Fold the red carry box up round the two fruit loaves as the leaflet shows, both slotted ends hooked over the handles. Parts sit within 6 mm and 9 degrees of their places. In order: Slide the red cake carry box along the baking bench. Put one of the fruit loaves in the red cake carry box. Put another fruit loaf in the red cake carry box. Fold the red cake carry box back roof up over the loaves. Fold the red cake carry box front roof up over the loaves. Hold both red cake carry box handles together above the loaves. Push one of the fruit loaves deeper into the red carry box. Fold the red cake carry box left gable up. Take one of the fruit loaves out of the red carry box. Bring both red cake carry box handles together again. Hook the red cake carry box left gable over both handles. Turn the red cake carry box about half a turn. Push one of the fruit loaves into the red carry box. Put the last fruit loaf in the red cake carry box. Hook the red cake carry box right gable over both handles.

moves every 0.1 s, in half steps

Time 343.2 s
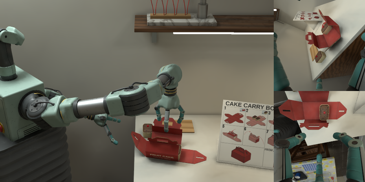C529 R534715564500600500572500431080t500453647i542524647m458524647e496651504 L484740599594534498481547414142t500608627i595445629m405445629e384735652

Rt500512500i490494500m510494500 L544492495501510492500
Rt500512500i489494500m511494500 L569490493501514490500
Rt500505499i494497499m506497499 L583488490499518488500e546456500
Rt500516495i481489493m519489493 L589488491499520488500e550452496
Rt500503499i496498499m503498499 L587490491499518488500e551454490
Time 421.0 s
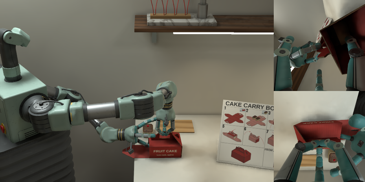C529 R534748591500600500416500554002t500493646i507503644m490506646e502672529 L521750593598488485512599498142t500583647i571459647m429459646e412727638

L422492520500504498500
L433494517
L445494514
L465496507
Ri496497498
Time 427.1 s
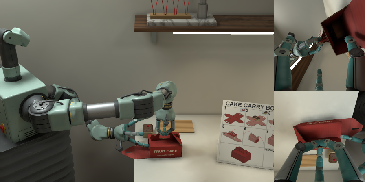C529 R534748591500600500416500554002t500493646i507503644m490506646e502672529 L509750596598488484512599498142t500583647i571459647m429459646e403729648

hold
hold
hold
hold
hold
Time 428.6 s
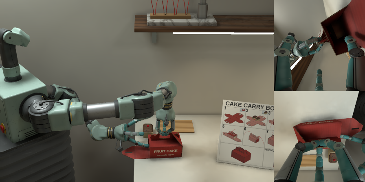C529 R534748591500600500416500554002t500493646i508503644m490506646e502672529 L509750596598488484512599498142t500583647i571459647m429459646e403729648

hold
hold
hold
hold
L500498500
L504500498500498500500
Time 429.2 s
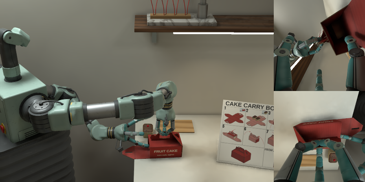C529 R534748591500600500416500554002t500493646i508503644m490506646e502672529 L509750596598488484512599498142t500583647i571459647m429459646e403729648

L508504495500496500500e513500481
L513508493500494500500
R496494500 L513508493500494500500
R496492500 L511506493500494500500
R496488500
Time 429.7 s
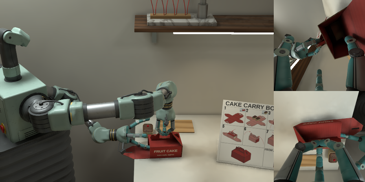C529 R534748591500600500416500554002t500493646i508503644m490506646e502672529 L512752595598488487512599498142t500583647i571459647m429459646e405730644

R496486500
R496486500
R496484500
R496484500t500506497i494498497m509494495
R496484500t500507496i493497496m510493494 Lt500500499
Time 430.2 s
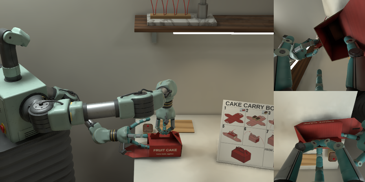C529 R534746591500600500416500554002t500493646i508503644m490506646e502671529 L513752594599488488512599498142t500581647i571459647m429459646e406731643

Ri492496495m511493493 Lt500501499
Rt500507496
Lt500503499
Rt500507496i492496496
Lt500503499
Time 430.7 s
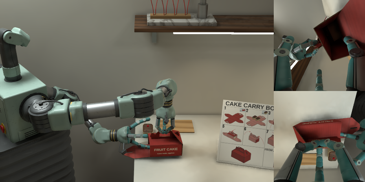C529 R534745591500600500416500554001t500493645i507503644m490506646e502670529 L513752594599488488512599498142t500580647i571459647m429459646e406731643

Lt500504498
hold
Rt500508496
hold
Lt500504499
hold
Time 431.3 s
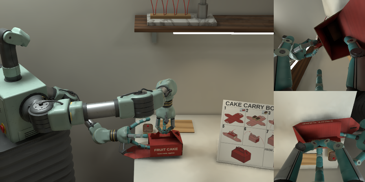C529 R534745591500600500416500554001t500494646i507503644m490506646e502670529 L513752594599487488512599498142t500581647i571459647m429459646e406731643

Rt500507496
hold
Rm510493494 Lt500504498
hold
hold
Ri493497496
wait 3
Lt500504498
hold
hold
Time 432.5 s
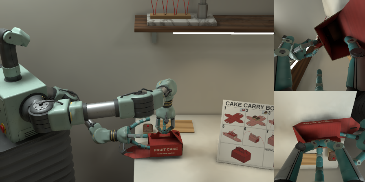C529 R534745591500600500416500554001t500494646i507503644m490506646e502670529 L513752594599487488512599498142t500582646i571459647m429459646e406731643

Lt500504499
hold
hold
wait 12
L496500500
R496496500 L496502500
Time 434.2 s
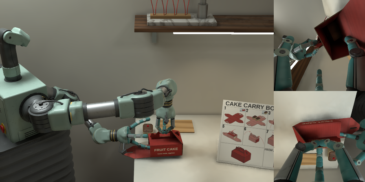C529 R534745591500600500416500554001t500494646i507503644m490506646e502670529 L513752594599487488513599498142t500582647i571459647m429459646e406731643

R496498500 L496504500
R496500500 L496506500
R496500500 L496506500
hold
L496502500
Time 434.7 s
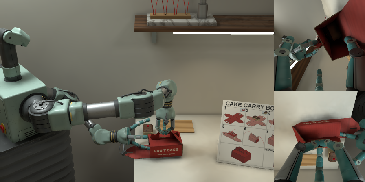C529 R534746591500600500416500554001t500494646i507503644m490506646e502671529 L513754594598487488513599498142t500582647i571459647m429459646e405732642

R498496500
hold
hold
R496490500
Lt500505498
hold
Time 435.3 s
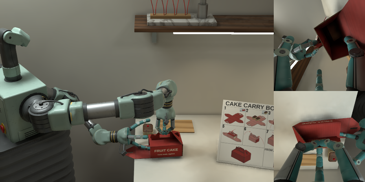C529 R534746591500600500416500554001t500494646i507503644m490507646e502671529 L513754594598487488513599498142t500581647i571459647m429459646e405732642

Lt500505497
hold
hold
Lt500506498
L494500502t500506498
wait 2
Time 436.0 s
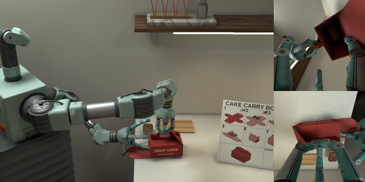C529 R534746591500600500416500554001t500494646i507503644m490507646e502671529 L513754594598487488513599498142t500582647i571459647m429459646e405732642

hold
Lt500506497
hold
hold
L494496498
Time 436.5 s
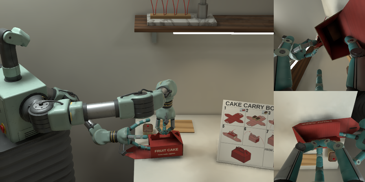C529 R534746591500600500416500554001t500494645i507503644m490507646e502671529 L513754594598487488513599498142t500582646i571459647m429459646e405732642

L490492495
L481492487t500505498
L474494478
L470498474
L472502474t500504499e496508496
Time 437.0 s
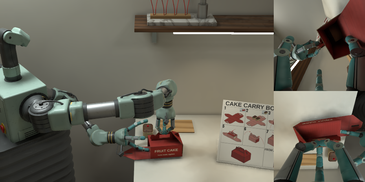C529 R534746591500600500416500554001t500494645i507503644m490507646e502671529 L509753591599487488512599499142t500584646i571459647m429459646e404733643

L477506482t500503499
L485508489t500503499
R492492501500500496500
R488488501503500492500 Lt500504498
R480486500501500486500
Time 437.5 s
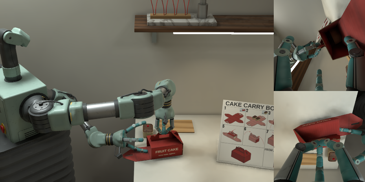C529 R533746591502600500416502554001t500494645i508503644m490507646e502671528 L508754589598487488513599499142t500581647i571459647m429459646e403734642

R474482498502500480500m509492494
R466480497502500474500 L496500498
R460480499502500472500 Lt500506497
R458482499502500470500
R458482499502500470500
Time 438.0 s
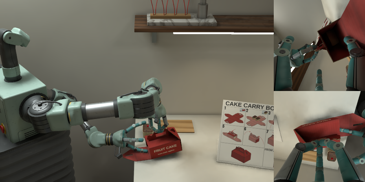C529 R528743591519598501417515554001t500494646i508503644m490507646e503667523 L508754589599487488513599499142t500580647i571459647m429459646e404734642

R462486499502500474500i492498496m509492494
R468490498502500478500
R478492498
Lt500506498
hold
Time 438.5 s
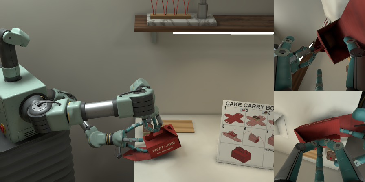C529 R523742590532595502420526554001t500493646i508502644m490506646e502665522 L508754589599487488513599499142t500580647i571459647m429459646e404734642

Ri492499496m509492494
hold
hold
R484494499501500492500t500511494i486496492m514489490
R472494496503500482500t500514491i482494488m518487486
R456492493506500470500t500515491i482493488m519486486 Lt500506497
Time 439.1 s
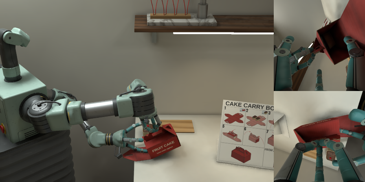C529 R521741590537593503421530554000t500494645i507502644m491506645e502664522 L508754589599488488512599499142t500581647i571459647m429459646e404734642

R450492492507500464500
R476494498503500486500i483492489
R510498505497500512500
R533500509496500528500
R535502509496500530500
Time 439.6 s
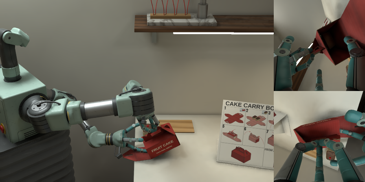C529 R521741590538592503422531554000t500494645i507501644m491505645e502664522 L508754589599487488512599499142t500580647i571459647m429459646e404734642

R521500508
R510496505499500510500e499498508
hold
hold
hold
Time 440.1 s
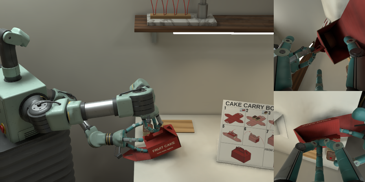C529 R523742590532595502420526554000t500494645i507501644m491505645e502664522 L508754589599488488512599499142t500580647i571459647m429459646e404734642

hold
R480494496501500488500
R464492493504500476500
R447492490507500462500
R443492490507500460500
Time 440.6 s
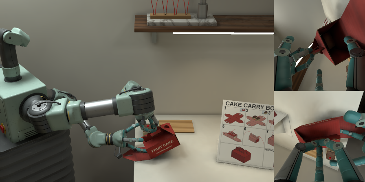C529 R518741589545589504424536554000t500494645i507501644m491505645e502663522 L508754589599488488512599499142t500581647i571459647m429459646e404734642

R472494498503500484500
R512496505497500512500 Lt500505498
R539500511494502532500
R545502511493500536500
R529500508496500526500
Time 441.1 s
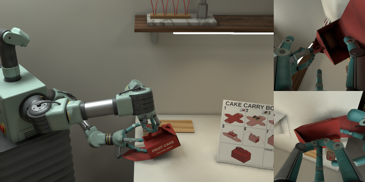C529 R522742590536593502421529554000t500494645i507501644m491505645e502663522 L508754589599488488512599499142t500580647i571459647m429459646e404734642

R514498505499500514500
hold
hold
hold
hold
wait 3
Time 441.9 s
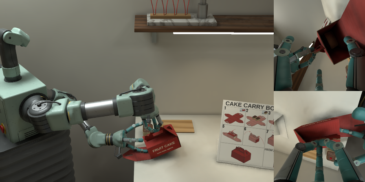C529 R523742590532595502420526554000t500494645i507501644m491505645e502664522 L507755589599488488512599499142t500580647i571459647m429459646e404734642

hold
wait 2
R480494496503500488500
R462492493506500474500
R445490490507500462500
R443492490509500461500
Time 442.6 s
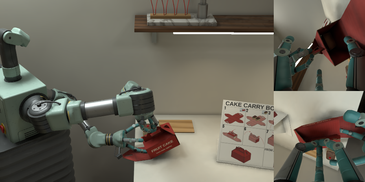C529 R518741589545589504424536554000t500494645i507501644m491505645e502663522 L507755589599488488512599499142t500581647i571459647m429459646e403734642

R474494496503500484500
R514496505497500512500e500500502
R545500511491500535500e502508498
R557504514491500543500e502512506
R557508514493500546500e501516518
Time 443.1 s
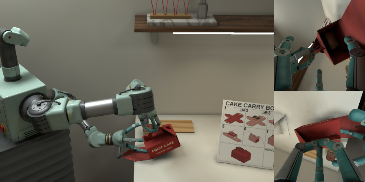C529 R523742590534594501420528554000t500494645i507501644m491505645e502663523 L507755589599488488512599499142t500581647i571459647m429459646e403734642

R553510514493500546500 Lt500504498
R547512514493500542500
R539512511495500536500
R527508508496500526500 L496490500
R516502505499500516500 L496484500
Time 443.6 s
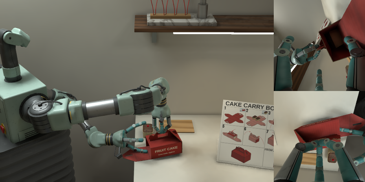C529 R531745592509600497416509553000t500494645i507501644m491505645e502667529 L508754589599488488512599499142t500581647i571459647m429459646e404734642

L498474504500502500500
L497470510500504500500t500502500
R496492500 L499474514500506500500t500500501
R496490498500504498500 L501484516500506500500t500498501
R496492498500512498500 L501490512
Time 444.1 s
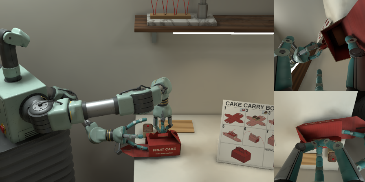C529 R532745592506600497416507554000t500494645i507502644m491505645e502668531 L508750591598488485512599498142t500583646i571459647m429459646e404731646

R498494496500520500500
R498496496500526500500
R498496496502528500500
R496498498502528500500
R496498498502526500500
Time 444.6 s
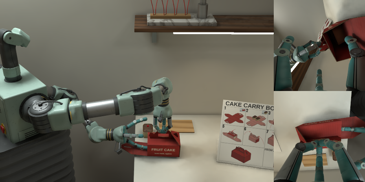C529 R532745592505600497427506568000t500494645i507502644m491505645e502668530 L508750592598488485512599498142t500582646i571459647m429459646e404731647

R496500498500520500500
R496500498
R496500500
hold
hold
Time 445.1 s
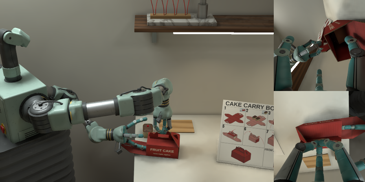C529 R532746591505600496432506573000t500494645i507502644m491505645e502669530 L508750592598488485512599498142t500582646i571459647m429459646e404731647

hold
hold
R496496500500498496500 L496498498500502496500
R494494500500496494500 L498498494499504492500
R494494498499494490500 L505500490499506488500
